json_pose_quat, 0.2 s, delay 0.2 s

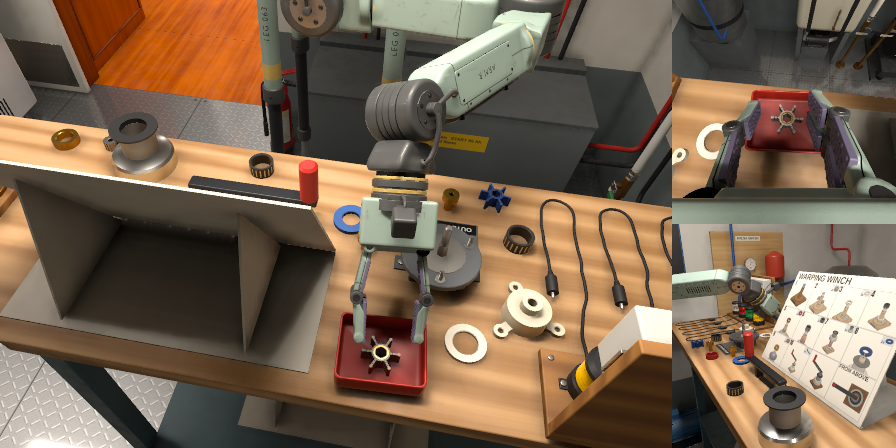R 798 205 75, 71 8 -70, 11 -99 0, 54. Base. Camera 1083 185 587, -63 -10 -77, -18 98 2
{"arm": {"position": [0.798, 0.205, 0.075], "rotation": [0.022, -0.920, -0.051, -0.387], "gripper": 0.054}, "base": [0.000, 0.000, 0.000]}

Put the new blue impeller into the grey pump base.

{"arm": {"position": [0.741, 0.233, 0.112], "rotation": [0.089, -0.897, -0.215, -0.375], "gripper": 0.060}}
